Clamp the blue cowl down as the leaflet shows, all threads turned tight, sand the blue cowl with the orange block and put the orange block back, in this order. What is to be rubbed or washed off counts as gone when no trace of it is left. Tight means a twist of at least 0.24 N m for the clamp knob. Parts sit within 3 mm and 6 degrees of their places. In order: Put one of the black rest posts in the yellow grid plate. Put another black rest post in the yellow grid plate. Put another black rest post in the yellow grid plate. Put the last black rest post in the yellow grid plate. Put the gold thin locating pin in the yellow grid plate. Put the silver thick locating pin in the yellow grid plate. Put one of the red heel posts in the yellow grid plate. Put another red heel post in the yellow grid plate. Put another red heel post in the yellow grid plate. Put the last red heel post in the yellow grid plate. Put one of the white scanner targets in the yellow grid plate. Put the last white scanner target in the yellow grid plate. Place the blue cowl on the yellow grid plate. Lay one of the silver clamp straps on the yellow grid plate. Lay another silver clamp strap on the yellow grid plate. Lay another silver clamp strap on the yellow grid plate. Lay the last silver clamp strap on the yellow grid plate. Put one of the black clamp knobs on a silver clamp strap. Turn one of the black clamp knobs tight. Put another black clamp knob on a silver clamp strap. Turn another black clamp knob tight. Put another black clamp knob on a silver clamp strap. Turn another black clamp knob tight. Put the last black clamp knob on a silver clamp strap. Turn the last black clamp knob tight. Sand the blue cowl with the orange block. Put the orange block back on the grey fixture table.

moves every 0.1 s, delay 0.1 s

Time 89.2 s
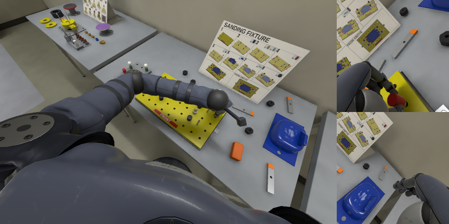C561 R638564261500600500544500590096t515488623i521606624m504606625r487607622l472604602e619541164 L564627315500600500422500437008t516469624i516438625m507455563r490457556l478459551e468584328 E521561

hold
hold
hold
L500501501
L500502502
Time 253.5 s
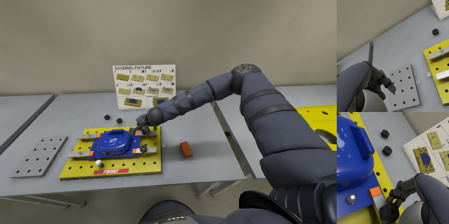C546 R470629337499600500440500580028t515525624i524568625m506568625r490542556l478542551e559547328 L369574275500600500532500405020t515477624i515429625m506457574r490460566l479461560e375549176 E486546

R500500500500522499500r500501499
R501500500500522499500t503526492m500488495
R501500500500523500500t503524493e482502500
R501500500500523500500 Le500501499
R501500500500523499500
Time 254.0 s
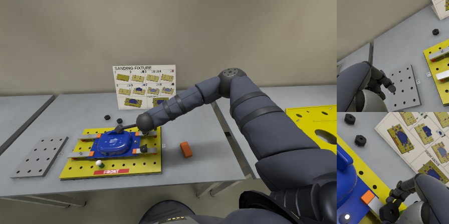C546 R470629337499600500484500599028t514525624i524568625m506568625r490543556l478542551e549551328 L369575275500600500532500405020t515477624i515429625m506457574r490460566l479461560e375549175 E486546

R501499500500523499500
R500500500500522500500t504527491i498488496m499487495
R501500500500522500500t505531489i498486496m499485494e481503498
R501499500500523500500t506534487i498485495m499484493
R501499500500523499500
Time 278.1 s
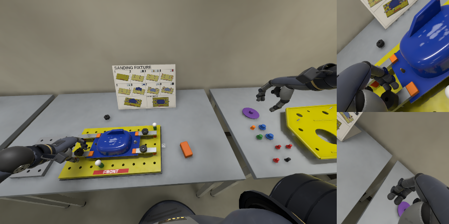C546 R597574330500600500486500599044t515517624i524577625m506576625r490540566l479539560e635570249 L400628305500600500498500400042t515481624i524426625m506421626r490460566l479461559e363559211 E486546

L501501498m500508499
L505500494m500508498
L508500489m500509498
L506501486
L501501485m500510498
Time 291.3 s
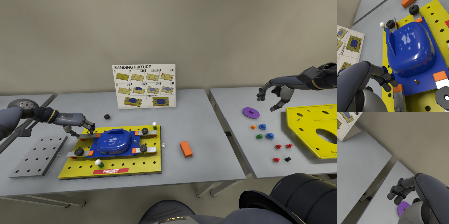C546 R597574330500600500486500599044t515517624i524577625m506576625r490540566l479539560e635570249 L397622333501600500410500456047t515484624i524422625m506423625r490460565l478461559e369569247 E486546

L501510549501476501500
L501511549501476501500
L501513549500476501500e518502531
L501514549500476500500e521501532
L501515548501476501500
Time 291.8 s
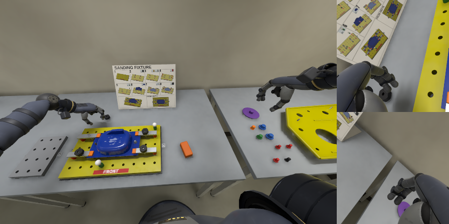C546 R597574330500600500486500599044t515517624i524577625m506576625r490540566l479539560e635570249 L398630363501600499442500418047t515484624i524422625m506423625r490460566l478461560e379572265 E486546

L501517544501477501500
L501516534501481501500
L500516523501486501500
L499510511501492501500
hold
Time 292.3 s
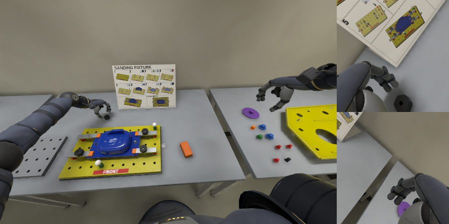C546 R597574330500600500486500599044t515517624i524577625m506576625r490540566l479539560e635570249 L398637376500600499466500406047t515484624i524422625m506423625r490460566l478461560e390575277 E486546

L499500500
hold
L500502500
L499509501
L498516501t500496500i500505500m500504500
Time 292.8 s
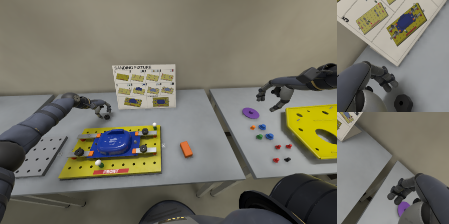C546 R597574330500600500486500599044t515517624i524577625m506576625r490540566l479539560e635570249 L398639377500600500466500406047t515484624i524422625m506423625r490460566l478461560e391575277 E486546

L499518500i499502500m500501500
L499516500t500491499i499504499m500503499r500500498l501499498
L500508500t500499500i500501500m500501500r500500501l501500500
Lt500495500i500504500m500503500r500500499l501500499
Lt500501501i500501501m500501501r500500501l500500501
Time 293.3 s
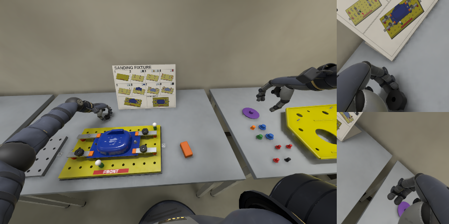C546 R597574330500600500486500599044t515517624i524577625m506576625r490540566l479539560e635570249 L398645376500600500466500406035t515478624i524428625m506427625r490460565l479461559e393579278 E486546

Lt500496500i500502500m500501500
Lt500498500i500503500m500502500
Lt500495500i500506500m500511500
Lt500501500i500503500
Lt500494499i500502499m500500499
Lt501486496i499503498m500498498r500500497l500500498
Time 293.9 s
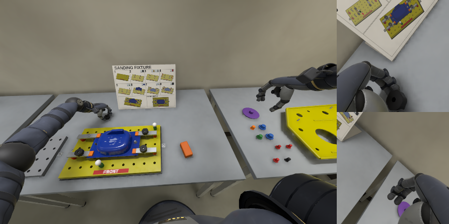C546 R597574330500600500486500599044t515517624i524577625m506576625r490540566l479539560e635570249 L398644377500600500466500406031t515478625i524431626m506433626r490460566l479461559e393579278 E486546

L499499499t501483496i499504499m500499498l501500497
L499489497t501487497i499506499m500503499r500500497
L500477492500502500500i499509499m500506499r500500497l501499497
L499472479500504500500t501490498i499510498m500506498r500500497e472484477
L498472465500505500500l500500498e464482465
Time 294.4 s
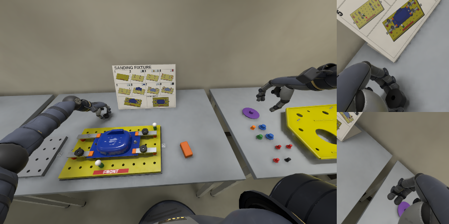C546 R597574330500600500486500599044t515517624i524577625m506576625r490540566l479539560e635570249 L397638374500600500464500407029t515474624i524429626m506430625r490460562l479460556e386574272 E486546

L498475457500505500500t501487497r500500497l500500498
L498476455500506499500t501486497i499509498m500505499l500500498
L498478454499506499500r500499497l500499498
L498480454499506499500l500499498
L498482454499506499500
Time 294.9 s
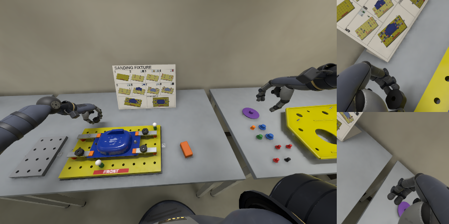C546 R597574330500600500486500599044t515517624i524577625m506576625r490540566l479539560e635570249 L396625350499600501454500411029t515474624i524430625m506430625r490459558l479460553e370568249 E486546

L498486456499506500500t502486496r499499499l500499499
L498497467499505500500
L499508480
L500508491r500498499
hold
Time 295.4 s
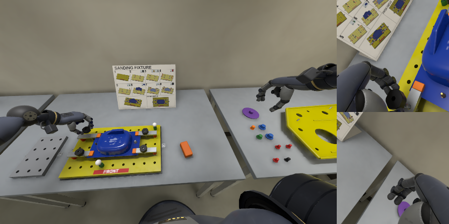C546 R597574330500600500486500599044t515517624i524577625m506576625r490540566l479539560e635570249 L395623332499600500448500415029t515474624i524430625m506430625r490458556l478458551e365565236 E486546

hold
hold
L500500500500501499500
L499502500500501498500
L498505499499500497500e500499501
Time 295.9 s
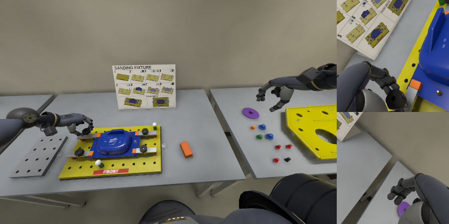C546 R597574330500600500486500599044t515517624i524577625m506576625r490540566l479539560e635570249 L395623332501600500447500415029t515474624i524430625m506430625r490457556l478458551e365566236 E486546

L498505499
L499505500
L500505500
L500505500
L500503499
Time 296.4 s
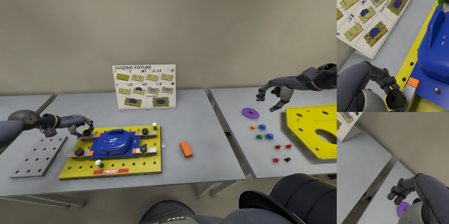C546 R597574330500600500486500599044t515517624i524577625m506576625r490540566l479539560e635570249 L395626332503600499447501415029t515474624i524430625m506430625r490457556l478458551e365566236 E486546

L500501499
L500500500
hold
L500500500
L500502500
L500504500t502489498i499507499m500504499
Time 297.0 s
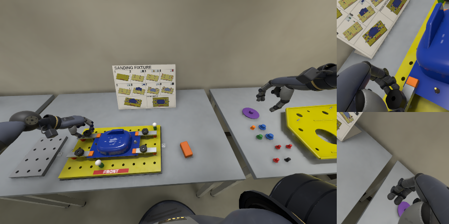C546 R597574330500600500486500599044t515517624i524577625m506576625r490540566l479539560e635570249 L395627332503600499447501415029t515474624i524430625m506430625r490457556l478458551e365566236 E486546

L500504500t501496500i500502500m500501500
Lt500501500i500499500m500499500
Lt500502500i500498500m500498500
Lt500503500i500497500m500496500
Lt500503500i500497500m500496500
Lm500498500
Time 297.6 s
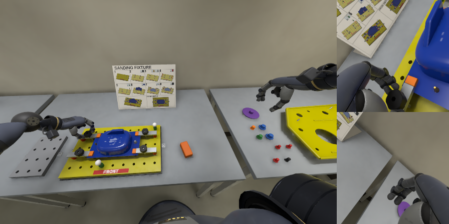C546 R597574330500600500486500599044t515517624i524577625m506576625r490540566l479539560e635570249 L395628332503600499447501415035t515477624i524427626m506427625r490457556l478458551e366567236 E486546

Lt500502500r500502503l500502502
Lt500502500r500503504l501503503
Lr500502507l501502506
Ll500500504
L500499499501500501500r500501503l500500503
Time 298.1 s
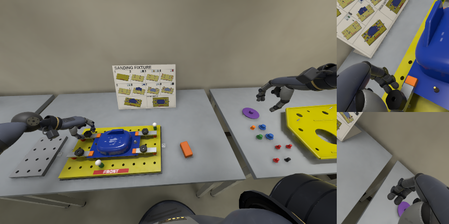C546 R597574330500600500486500599044t515517624i524577625m506576625r490540566l479539560e635570249 L395628332503600499447501415039t515480624i524426626m506426625r490460561l479461556e366567236 E486546

L501498497501500503500r500500502l500500502
L505498490r500500502
L509499485r500500502l501500502
L508501483r500500502
L504501483
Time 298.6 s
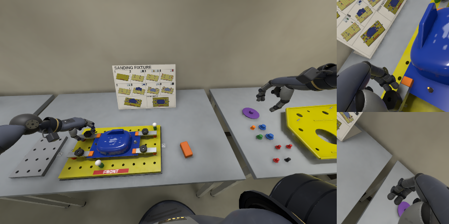C546 R597574330500600500486500599044t515517624i524577625m506576625r490540566l479539560e635570249 L397627327500600500447500415042t515480624i524426626m506421626r490460565l479461559e364565232 E486546

L499501484m500506499
L493501487m500507499
L488501491m499508499
L483501496m499509499
L478500502m498509498
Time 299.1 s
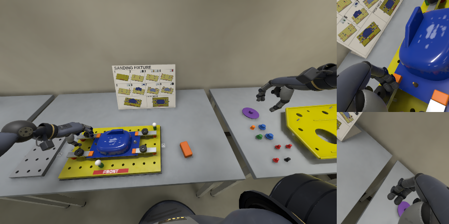C546 R597574330500600500486500599044t515517624i524577625m506576625r490540566l479539560e635570250 L396627321500600500446500416042t515480624i524426626m508422626r490460566l479461559e363564227 E486546

L474500507
L471501514m494508498
L469501520m493506498
L482505521i499498500m497497501
L493504521i499492501m500495501
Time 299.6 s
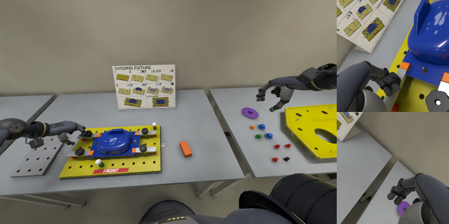C546 R597574330500600500486500599044t515517624i524577625m506576625r490540566l479539560e636570250 L385627327500600500447501415033t515480624i523433624m505432624r490460566l479461559e365565230 E486546

L504502519i500490501m501494502
R504501499 L510500515i501489501e503501516
L514500509i502490501e502499512
L516500503i501494500e501500505
R498499500 L517500496e499497497
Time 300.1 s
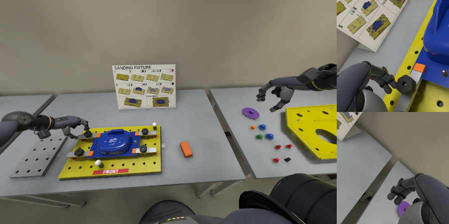C546 R597574330500600500486500599044t515517624i524577625m506576625r490540566l479539560e635570249 L388627333500600500447500415042t515480624i524422626m506426626r490460566l479461559e365566236 E486546

L517500490i500503500e498497493
L516499488i500505500
L515500487i500505500
L511501484m501503499
L505500483m501505498
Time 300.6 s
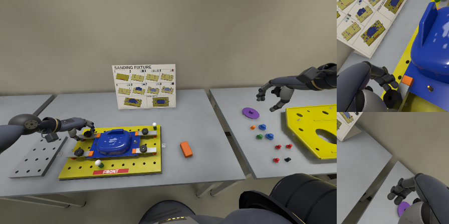C546 R597574330500600500486500599044t515517624i524577625m506576625r490540566l479539560e635570249 L397627327500600500447500415042t515481624i524425625m506421626r490460566l479461559e364564231 E486546

L498500485m501507498
L493501488m500508498
L488501492m500508498
L483500496m499509498
L478500501
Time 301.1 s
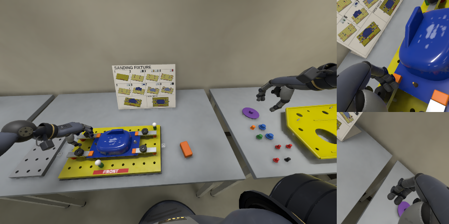C546 R597574330500600500486500599044t515517624i524577625m506576625r490540566l479539560e635570250 L395627321500600500446500416041t515481624i524425625m510423625r490460566l479461559e363563227 E486546

L474500507m497509498
L471501513
L473502519m496502500
L484503520m498497502
L494502521i500491502m499495502
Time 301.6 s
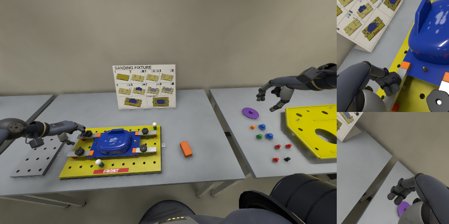C546 R597573330500600500486500599044t515517624i524577625m506576625r490540566l479539560e636570250 L386627326500600500447500415033t515481624i524433624m507432623r490460566l479461559e365565231 E486546

R503501501 L503501519i500489502m500494502
L509501515i501488502
L514501509i501489501
L516501503i501493500
R500500500 L517500495i501498500
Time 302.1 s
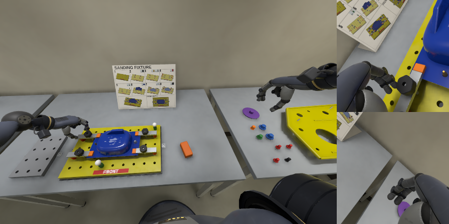C546 R597574330500600500486500599044t515517624i524577625m506576625r490540566l479539560e635570249 L390627333500600500447500415042t515480624i523420626m506426626r490460566l479461559e365566236 E486546

L517499490i500504500
L515499488i500506500e498495493
L514500488i500505499e498494493
R500500499 L509501491m501504499
hold
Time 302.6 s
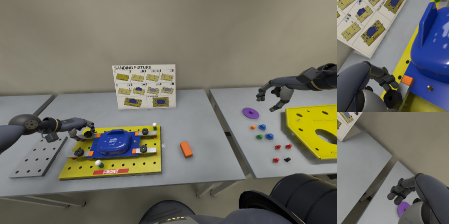C546 R597574330500600500486500599044t515517624i524577625m506576625r490540566l479539560e635570249 L397627328500600500447500415042t515481624i524426625m506421626r490460566l479461559e364565232 E486546

Lm500506498
Lm500507498
L499501498m500507498
L500500492m500508498
L500500487
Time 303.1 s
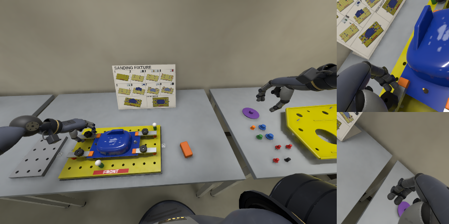C546 R597574330500600500486500599044t515517624i524577625m506576625r490540566l479539560e635570249 L398627326500600500447500415041t515481624i524426625m507423625r490460566l479461559e364564231 E486546

L497500486m499508498
L493501488
L487501491m499508498
L482500496
L478500502m498507499
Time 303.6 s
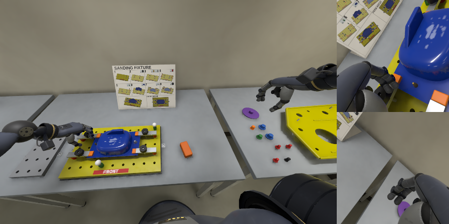C546 R597574330500600500486500599044t515517624i524577625m506576625r490540566l479539560e635570249 L396627321500600500446500416040t515481624i524426625m508426625r490460566l479461559e363563227 E486546

L474501508
L474501513m498498501
L481503515m498494502
L486503519m499493502
L494502520i499491502m500494502
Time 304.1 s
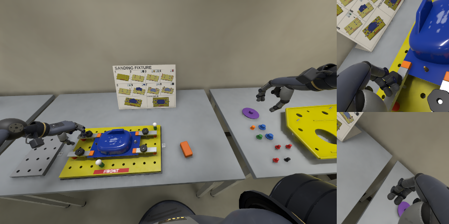C546 R597574330500600500486500599044t515517624i524577625m506576625r490540566l479539560e635570250 L386627326500600500447500415033t515480624i524433624m505431624r490460566l479461559e364565231 E486546

L501502519i500489502m501496501
L508502516i500487502
R501500500 L514501510i501488502
R501500500 L515499503
L517499495i501501500
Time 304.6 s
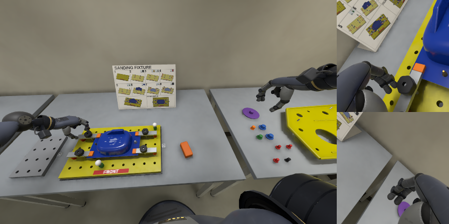C546 R597574330500600500486500599044t515517624i524577625m506576625r490540566l479539560e635570249 L389627333500600500447500415043t515480624i523420626m506426625r490460566l479461559e365566236 E486546

L517500490i501505499
L515500488i500506499
L514500487
L511501484
L507501483m501506499
